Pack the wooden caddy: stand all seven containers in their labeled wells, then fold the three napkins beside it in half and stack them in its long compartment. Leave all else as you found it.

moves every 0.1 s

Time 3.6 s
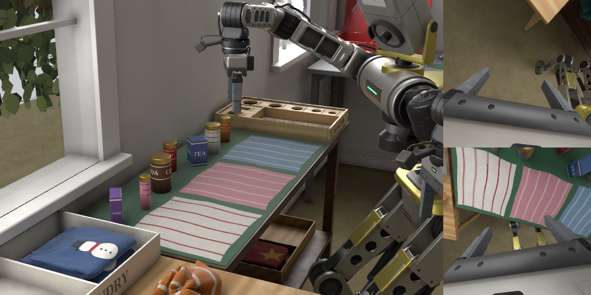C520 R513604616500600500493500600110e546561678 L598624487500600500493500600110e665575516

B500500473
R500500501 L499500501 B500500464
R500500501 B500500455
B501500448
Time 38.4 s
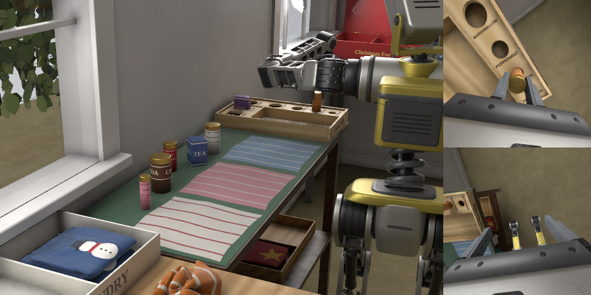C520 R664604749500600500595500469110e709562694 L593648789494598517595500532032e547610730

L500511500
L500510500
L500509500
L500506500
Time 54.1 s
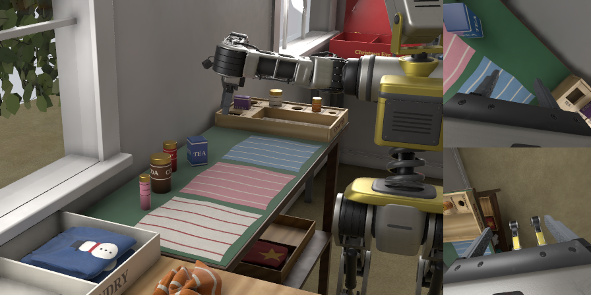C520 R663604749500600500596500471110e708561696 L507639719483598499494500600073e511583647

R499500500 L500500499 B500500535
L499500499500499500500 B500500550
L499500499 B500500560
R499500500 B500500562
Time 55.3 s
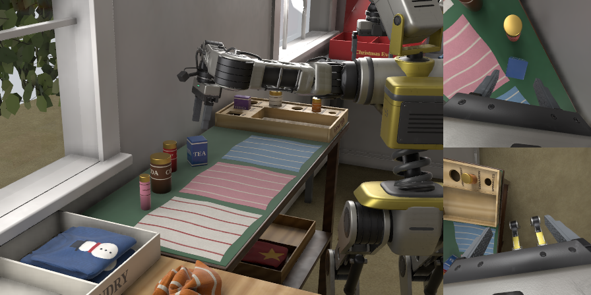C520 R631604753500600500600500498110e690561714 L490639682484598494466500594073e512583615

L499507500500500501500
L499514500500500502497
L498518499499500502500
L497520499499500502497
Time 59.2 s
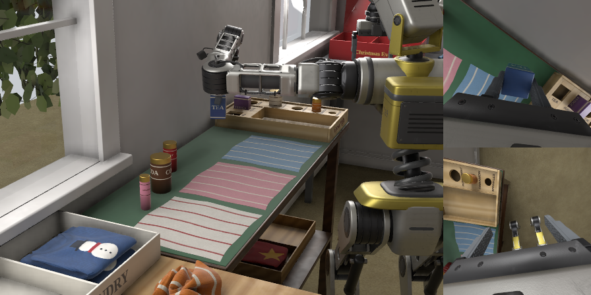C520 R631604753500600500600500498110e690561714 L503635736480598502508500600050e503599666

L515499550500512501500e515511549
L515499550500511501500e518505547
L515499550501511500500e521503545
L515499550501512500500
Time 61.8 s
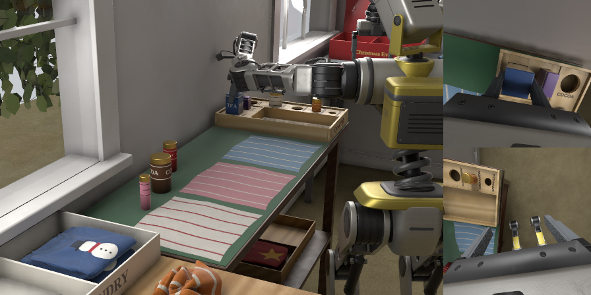C520 R631604753500600500600500498110e690561714 L517647778481598508541500591050e524606703

L500505500
L500509500
L500511500
L500511500501500500500
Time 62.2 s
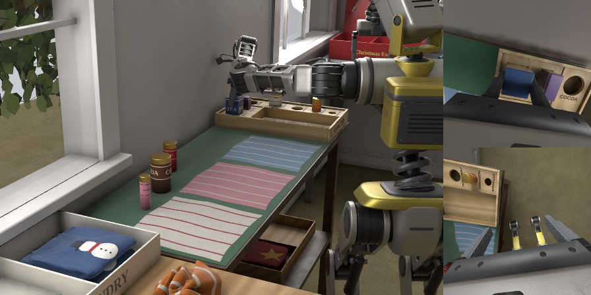C520 R631604753500600500600500498110e690561714 L517650778481598509541500591050e524607703

L499511500
L499510500
L500506500
hold
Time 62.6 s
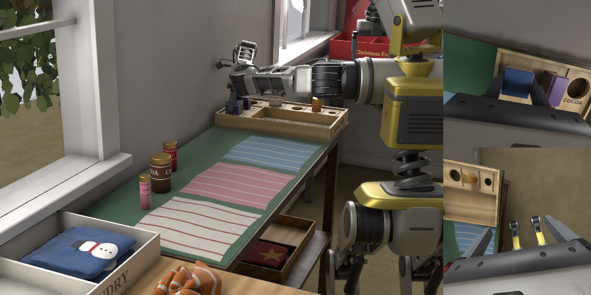C520 R631604753500600500600500498110e690561714 L517654779481598509541499591050e524609702

hold
L500500500500500500512
hold
hold
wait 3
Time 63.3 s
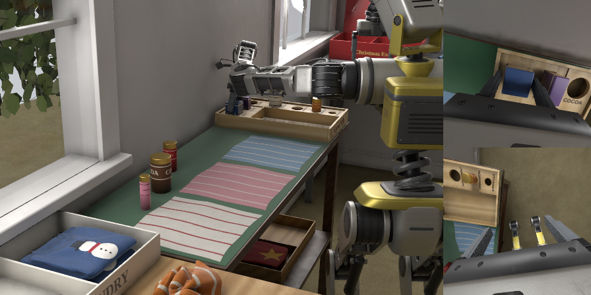C520 R631604753500600500600500498110e690561714 L517654779481598509541499591062e524609702

L502491499
L503482498
L504474498e499488503
L503470498499500500500e500484503
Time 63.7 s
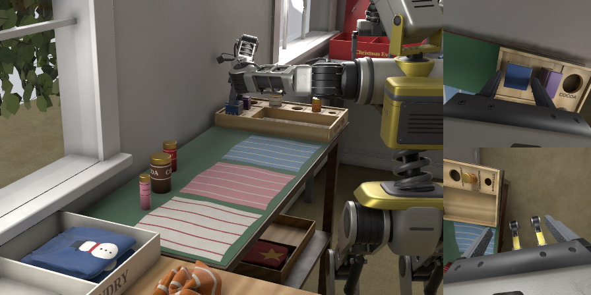C520 R631604753500600500600500498110e690561714 L518647778481598509541499591062e523607702

L500464495
L497463488500499500500
L490474474500499501500
L484489460
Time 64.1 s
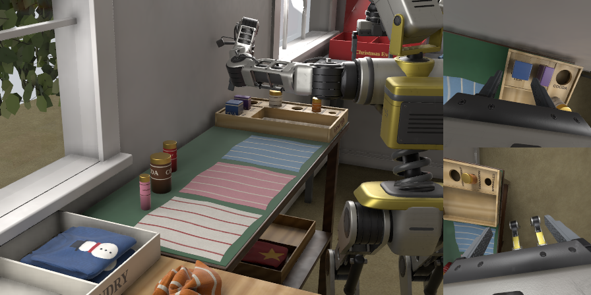C520 R631604753500600500600500498110e690561714 L517633772480598509541500591062e520601699

L481498453500499501500
L481501452501499502500
L481502451
L481501451500500501500
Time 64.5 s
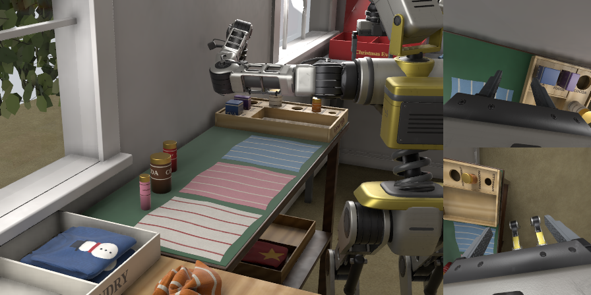C520 R631604753500600500600500498110e690561714 L508632751477597510540500592062e507601678

L481501452500499501500
L481501452500499501500
L481502452500499501500
L481501451500499501503
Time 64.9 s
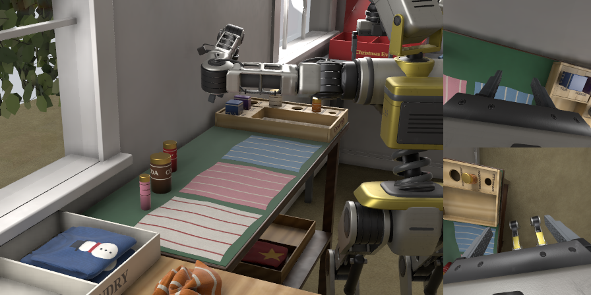C520 R631604753500600500600500498110e690561714 L500633730475596510539500592062e502594655

L481501452500499501500e503480445
L481501452501499501500e508484448
L481501452501500501500
L480501452500500502500
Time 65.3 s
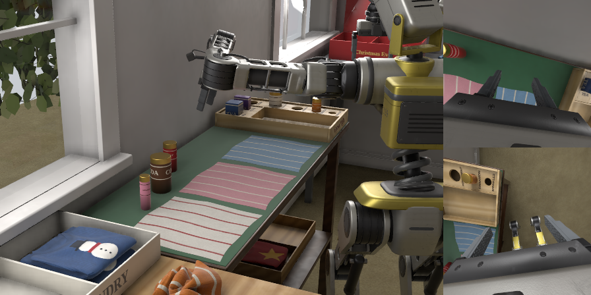C520 R631604753500600500600500498110e690561714 L491633709473596511538500593065e505586631

L480501452500499502500
L481501452
L481500452500499501500
L481500452500499502500e525500462
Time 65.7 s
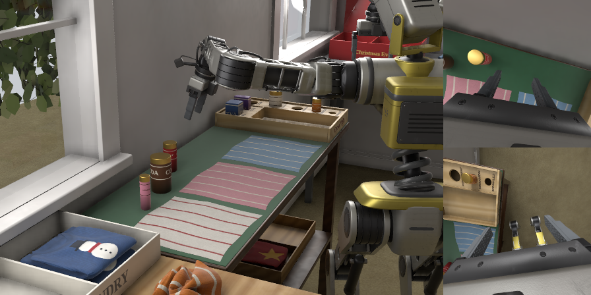C520 R631604753500600500600500498110e690561714 L483634688471595512537500593065e515582611

L481501452e525505465
L481503454501499501500e526504468
L481510463501499501500e519503479
L483518474e510506489
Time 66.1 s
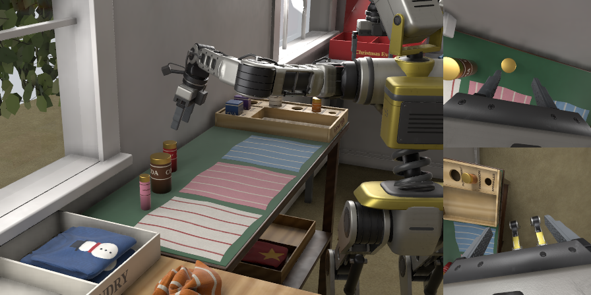C520 R631604753500600500600500498110e690561714 L474636669469594513536499593065e525584598

L487519488499500501500e503507495
L492515497
L497509501
hold
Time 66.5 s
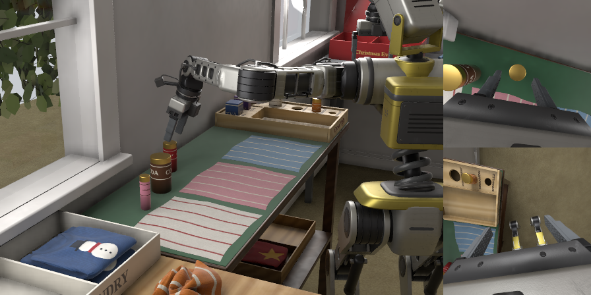C520 R631604753500600500600500498110e690561714 L470642666468594512536500593065e525586597

hold
hold
L499505501500500500497
L497512502501500500495
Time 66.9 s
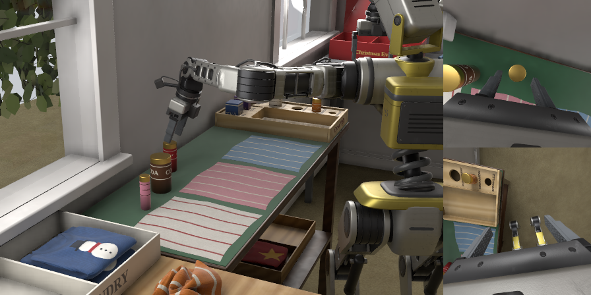C520 R631604753500600500600500498110e690561714 L470644666468594512536500593060e525586598

L495515502
L495515502500500500497
L496515502
L496514502
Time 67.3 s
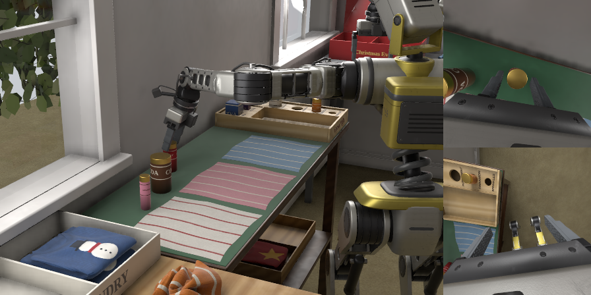C520 R631604753500600500600500498110e690561714 L468651667468594512536500593057e523588599

L496512502
L496509501
L498505501
L500502500500500500497
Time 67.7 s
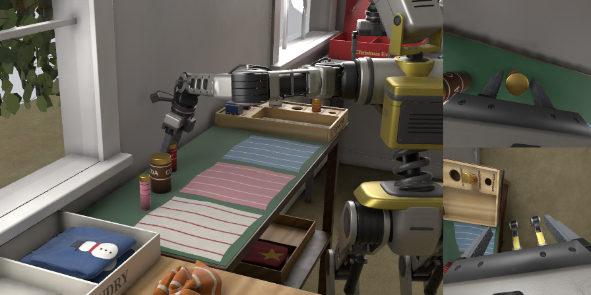C520 R631604753500600500600500498110e690561714 L467654667468594512536500593054e522589600

hold
L500500500500500500495
hold
L500500500500500500495
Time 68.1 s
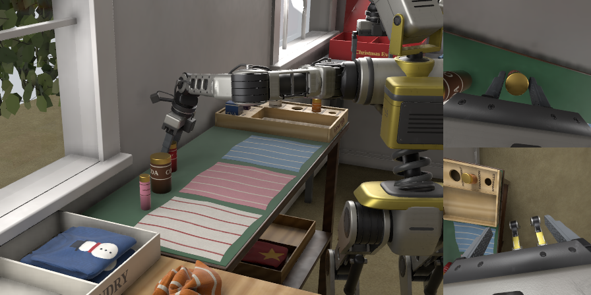C520 R631604753500600500600500498110e690561714 L467654667468594513536500593044e522589600

hold
L500500500500500500495
hold
L500500500500500500495
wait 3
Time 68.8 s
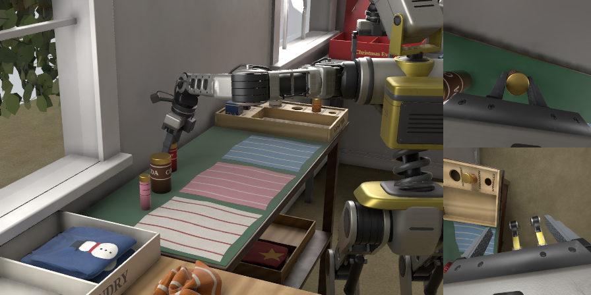C520 R631604753500600500600500498110e690561714 L467654667468594513536500593039e522589600

L500491500
L500481499
L501471499e503495498
L502464501e503494498
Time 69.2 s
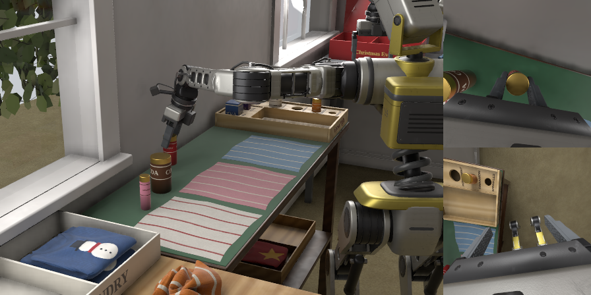C520 R631604753500600500600500498110e690561714 L467647667468594512536500593039e523587599

L506461506500501500500e501491501
L512463513500503501500e499491503
L520473524500506501500
L526483534500508500500
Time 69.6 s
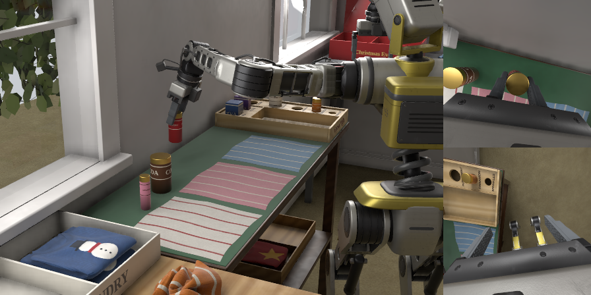C520 R631604753500600500600500498110e690561714 L472632673468594514540500592039e522584601

L530492541500509499500
L531496542500509500500
L532497543500509500500
L533497543500510500500e480505529
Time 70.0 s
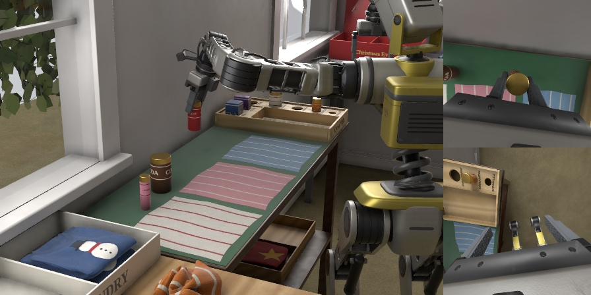C520 R631604753500600500600500498110e690561714 L486629691470594518552500585039e515582610

L533498542500510500500
L532498542500509500500
L532498542500509499500
L533498542501509499500
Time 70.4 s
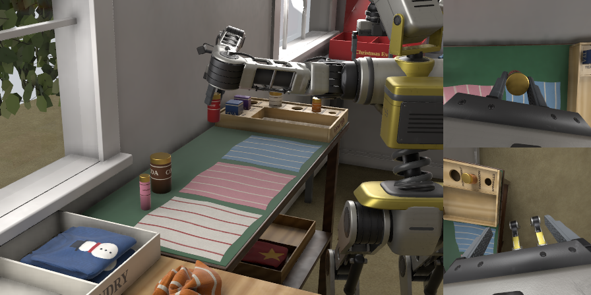C520 R631604753500600500600500498110e690561714 L500628709474594521564501577039e507585626

L533498542501509500500
L533498542500509500500
L533499541500509500500
L534499541500509500500
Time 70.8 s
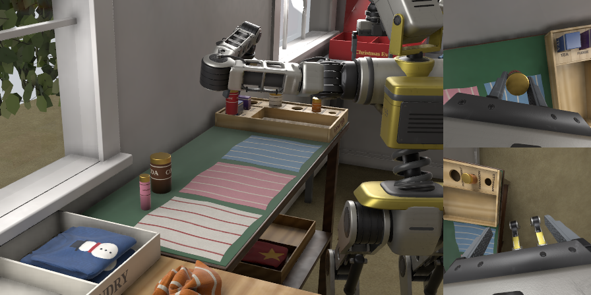C520 R631604753500600500600500498110e690561714 L515627728477594525574500568039e502591648

L534499541500509500500
L534499541501509500500
L535499541501509500500
L535499541500508500500e517511552
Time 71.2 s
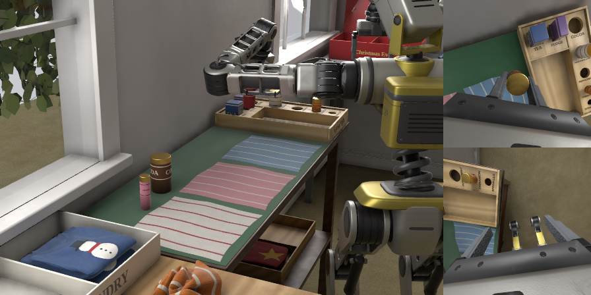C520 R631604753500600500600500498110e690561714 L530627745481594528582500557039e505601673

L535500540500508500500e520507548
L535500540501508501500
L535500540501509500500
L535499540501509500500
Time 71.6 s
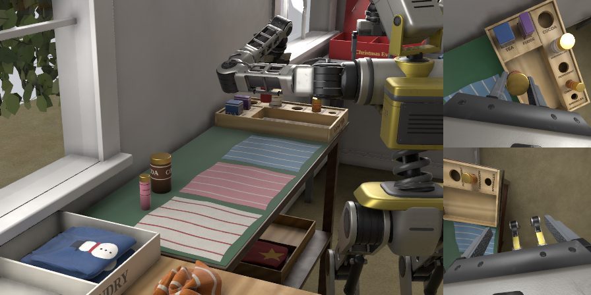C520 R631604753500600500600500498110e690561714 L546627763484594530589500546039e515604693

L534500540500508500500
L534500540500508500500
L535500540501508500500
L535500540501508500500
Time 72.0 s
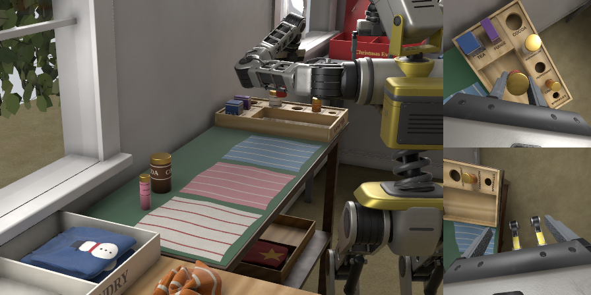C520 R631604753500600500600500498110e690561714 L561627781488594531594501535039e530603709

L533503539501508500500
L530508535501507500500
L521515526501505500500
L513522516501503499500
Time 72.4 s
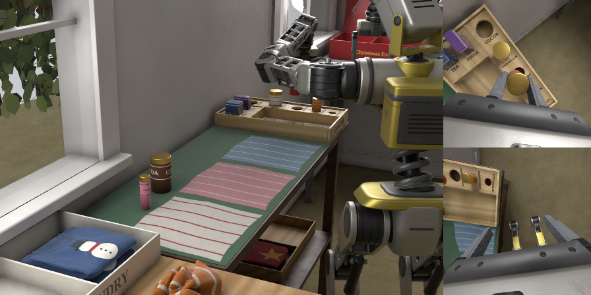C520 R631604753500600500600500498110e690561714 L574631795490594533597501526039e545602718

L505525508
L502523504500501500500
L501519502
L501515502
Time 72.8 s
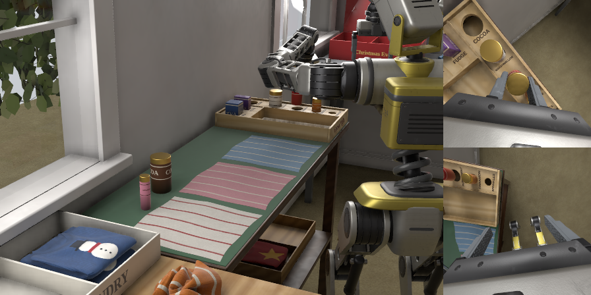C520 R631604753500600500600500498110e690561714 L575640798491594533597501524039e547607718

L500509501
L500503500
hold
hold
L501499499
